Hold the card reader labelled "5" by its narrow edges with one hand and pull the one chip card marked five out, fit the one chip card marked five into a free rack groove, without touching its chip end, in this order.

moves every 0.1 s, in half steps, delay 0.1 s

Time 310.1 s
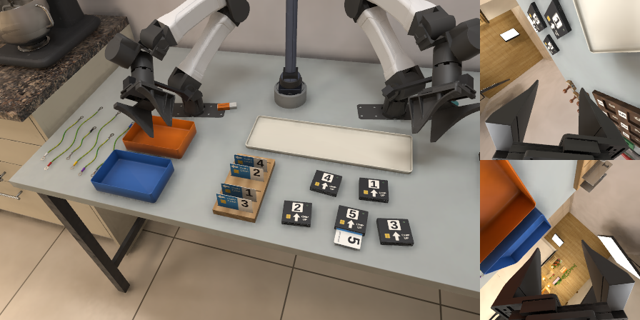C546 R434641415507543410574437477075 L588644394479555419579558519075

hold
R503498496497498504500 L498496492499500498500
R509494491494496510500 L494490481498502492500
R521484480485488519500 L481492465499510485500
R536472469476478531500 L463494449500518475500
R545462457468468542500 L449496432499524464500
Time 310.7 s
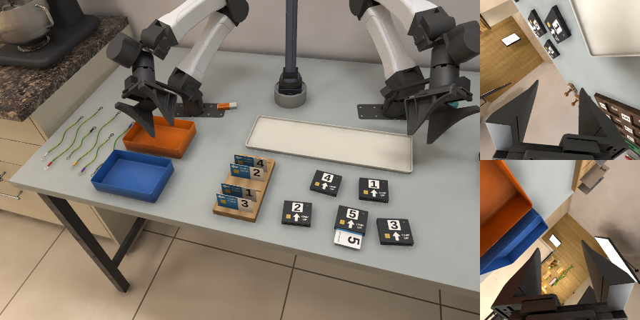C546 R437639414510540409578440482075 L585646393476558422582556516075

R551458447462462552500 L435496419495530457500
R553458439459458559500 L427500408492530452500
R555464434458456564500 L425506400493532449500
R550456434452456567500 L424514398493532449500
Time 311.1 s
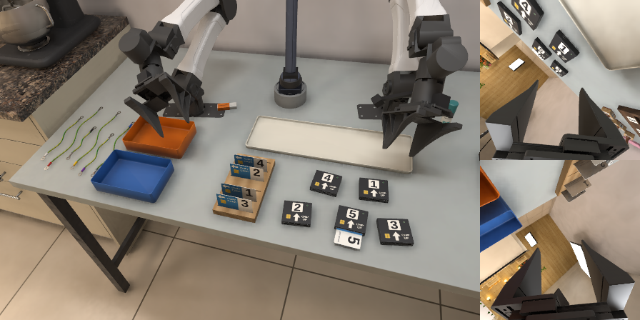C546 R446634409523531408588453506075 L574649388470566431590543502075

R547442431448458567500 L424518398491534450500
R550436434442456568500 L424528407493538449500
R560430438436450567500 L430540422499542448500
R561428441434448563500 L436546432503540451500
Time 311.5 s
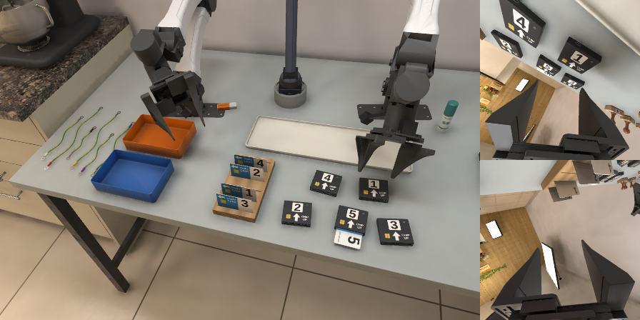C546 R458631401542522412591484539075 L559655376473576441596520482075

R556430444435450560500 L443544438503538455500
R545438453442458552500 L457536446502532462500
R537444464450464543500 L471526459502526470500
R527450474460474531500 L486518474501518477500
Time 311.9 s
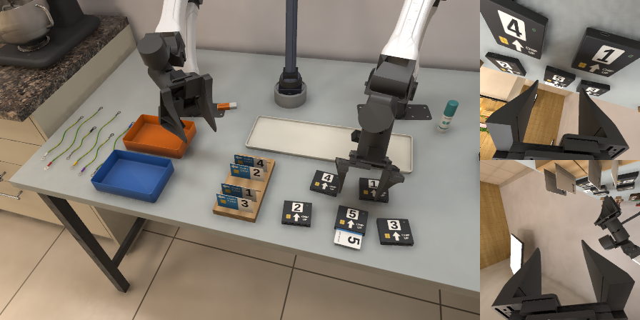C546 R466627394557517419579515559075 L549662368477582447594504465075

hold
hold
R509466491481492508500
hold
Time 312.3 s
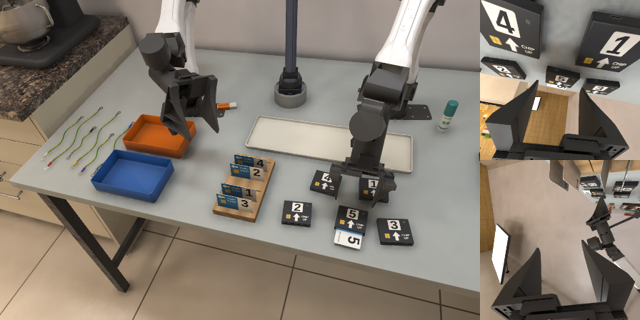C546 R468625393560515422573528562075 L548663365478583448592499461075

hold
L497504490500504496500
L489502476496504500500
L483508461495506503500
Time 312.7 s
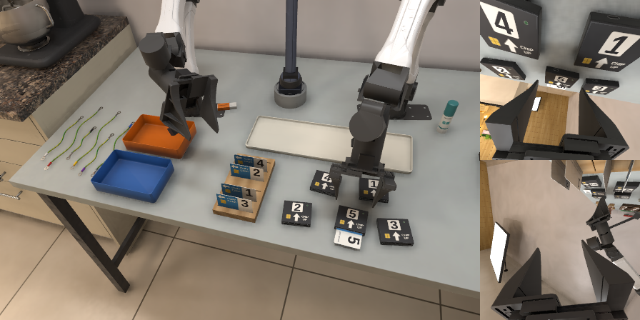C546 R468625393560515422573530562075 L548663365479583448592499460075

L482518451492506502500
L479522445490508503500
L480524447
L483520452
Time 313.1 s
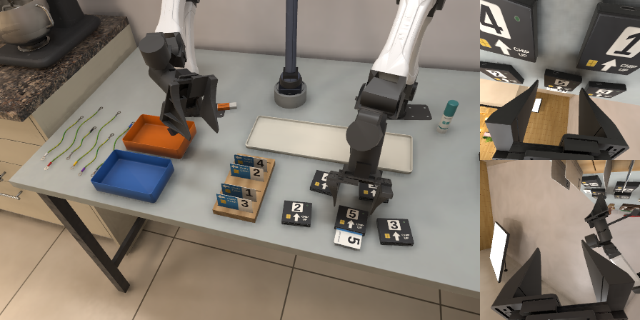C546 R468625392560515422573530562075 L547667362479583448591498459075

L485514456
L485508460
hold
hold
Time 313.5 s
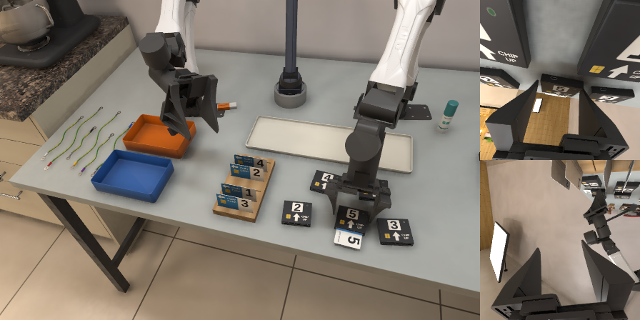C546 R468625392560515422573530562075 L546670359479583448591497458075

L487494473493504504460
L488494474493504504460
L489496476496504505460
L488496477496504505490
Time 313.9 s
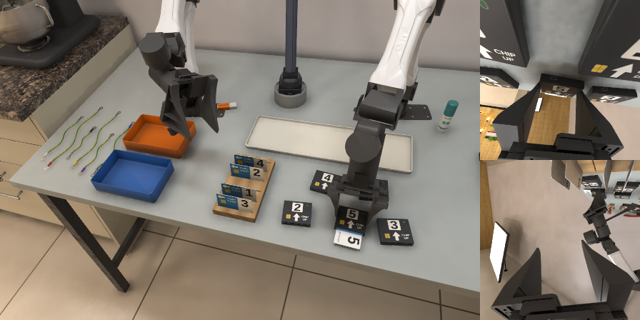C546 R468625392560515422573530562075 L546670359479582447591497458064

L488494477496504505490
L490494478496504505490
hold
hold
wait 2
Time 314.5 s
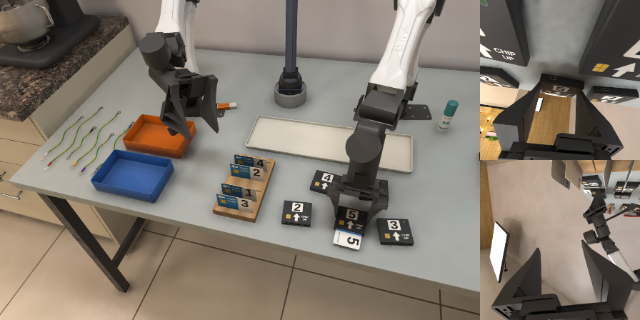C546 R468625392560515422573530562075 L546670358478582448591498458064

R511476492489492504500 L495480487
R514480488488488507500 L497462495496504502500
R522482486484484513500 L494442501499506503500
R529482482478478519495 L487418505500508504500
R537476480470474525500 L473394513500516509500
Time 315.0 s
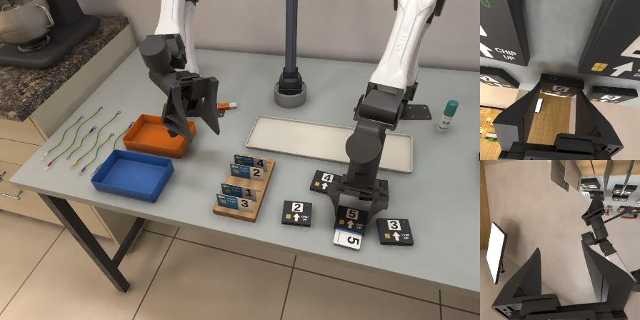C546 R469626392562516423570531564075 L546669359478583449591498458064

R542472477465470528497 L459382520503522514500
R541472475463466532500 L450392530508530519500
R541474475461466533500 L444416544513536520500
R539484479464464533500 L442452557521540518500
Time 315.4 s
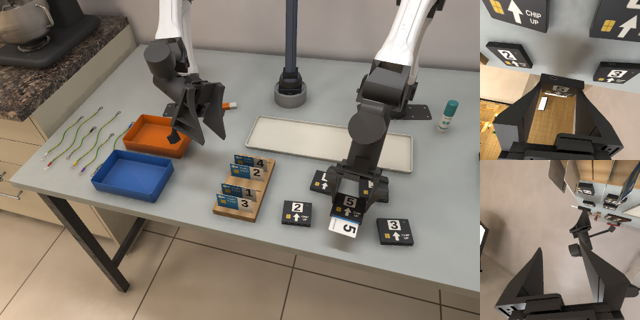C546 R474628390569518430558544569068 L542656359470581450588503452064

R540494485468464533495 L444476565525542516500
R541496487470462532500 L441478564526542518500
R541496487470462532500 L439470559522542520500
R541498487471462534500 L434466554521542523500
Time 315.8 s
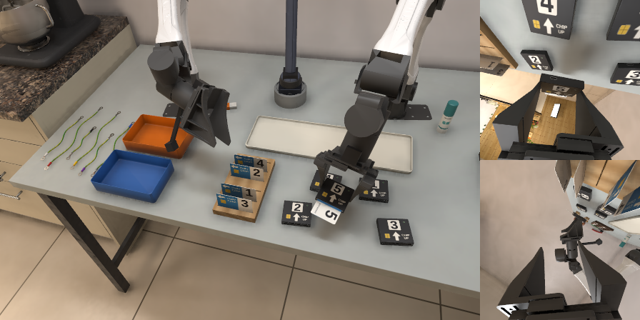C546 R478629388576521438541559570063 L535653366458583464579514440064

R541500487471462534495 L433466552521542523500
R539504488471462534500 L433472552523542522500
R540504490473462533500 L437478555523542522500
R538506491473462533500 L439480556525542521500
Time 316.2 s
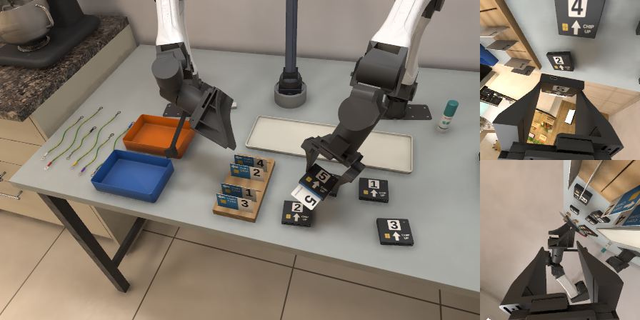C546 R483630385581526447520572566058 L527647371445580477566525430064

R537506493473464533496 L439478556523542522500
R533510489473466535500 L438474554523542522500
R529516486474468537497 L440472553521540523500
R526518486476470536500 L444472551520538521500
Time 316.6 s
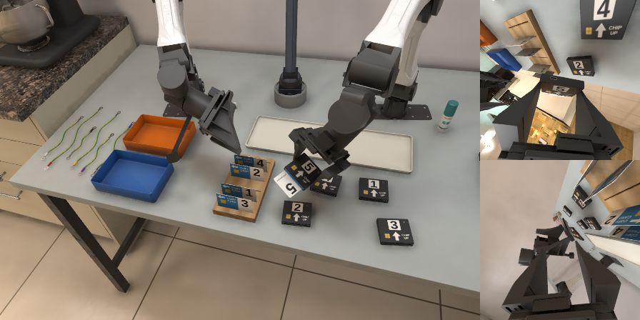C546 R487631384583532455500581558051 L520644376436576493552537423064

R524516489477472533500 L450476550519534517500
R519514494481478528500 L459482543517528514500
R513510495485484522500 L469486535515522510500
R506506494491490516500 L479492528
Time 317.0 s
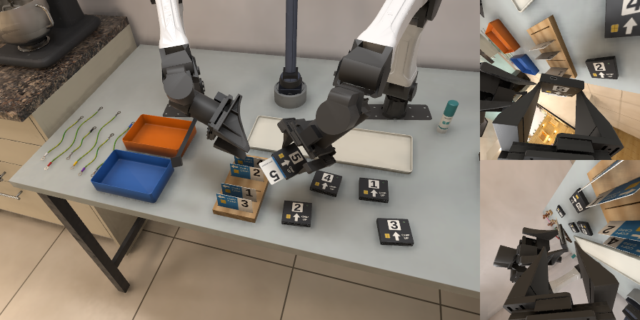C546 R491633382584539462482585549051 L513640381430571506538545419064

R503504494495494512497 L485496519510512506500
hold
hold
hold
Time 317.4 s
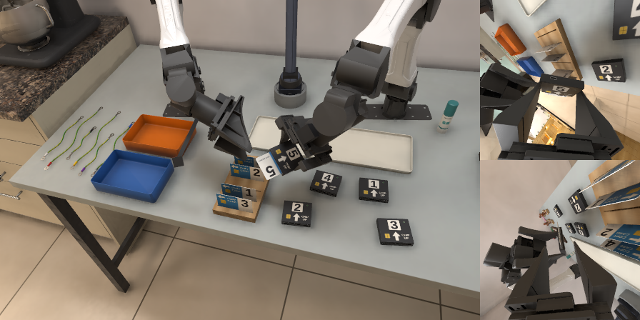C546 R491634382584541464477586546048 L512640383429570510535548419064

hold
hold
R508514493503502501500
R519528494506504499492
R536536487509508495500
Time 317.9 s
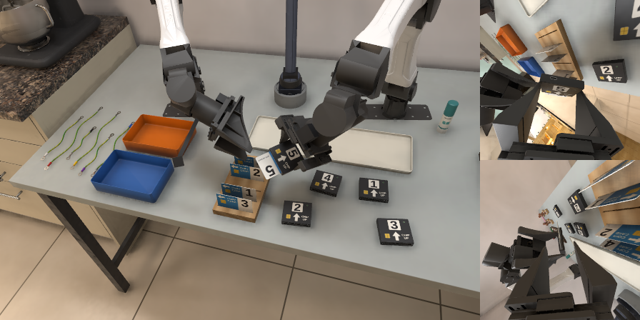C546 R491634383583542464477586546048 L512640383429569511534548419064

R550538479508510493483
R553524471503510494500 L492500507
R547502461496510493491
R535490460
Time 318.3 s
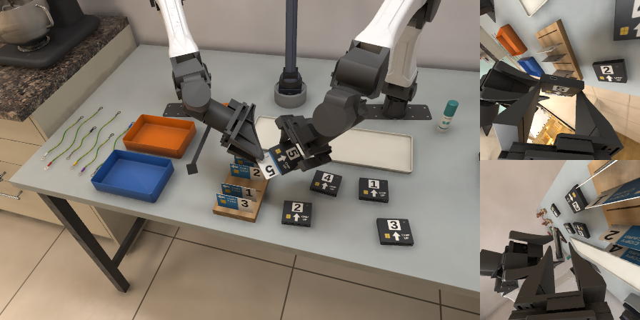C546 R498638382584542466478584549031 L512640383429569511534548419064

R527486462
R519486469
R514482472
hold
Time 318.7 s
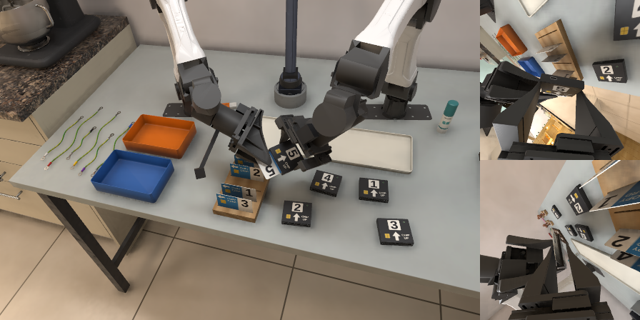C546 R502640380584540464481585550022 L512640383429569511534548419064

R507480476492504498478
hold
hold
hold
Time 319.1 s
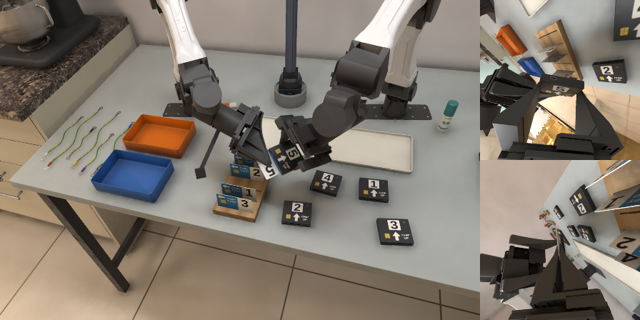C546 R503639379584539463481585549000 L512640383429569511534548419064

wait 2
R482498471497512504500 L516506530512504493500
R459504458496520509500 L539512551522502486500
R438506445496528514500 L557516567531500478500
R421506434493536517500 L572520582539500472500
R406504424490544519500 L580522593544500467500
R391502413489550522500 L589522600549498464500
R385500410487552523500 L592522602
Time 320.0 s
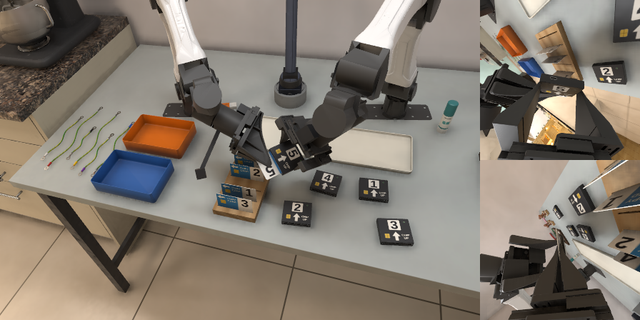C546 R501639378583540462481585549000 L513640384429570512535549420064

R382498409 L595520603548498463500
R381494408 L593518604
R383490407483548523500 L591514601
R387488409482546521500 L590514599541500466500
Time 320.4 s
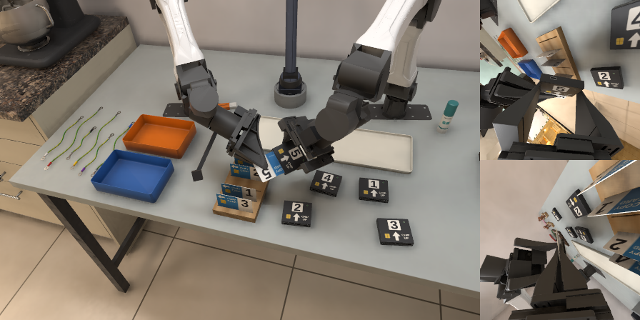C546 R499641377582542461482584551000 L515642385430570514536551422064

R395486412482542521500 L586512595
L576508589535500472500
hold
hold
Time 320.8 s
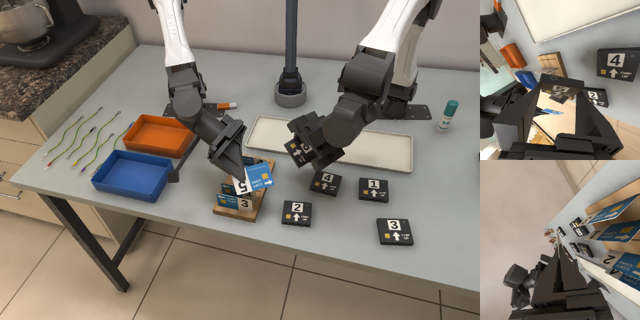C546 R486641369572545447484585551000 L523645394438575524543558430064

hold
R495492482495502503500
hold
hold
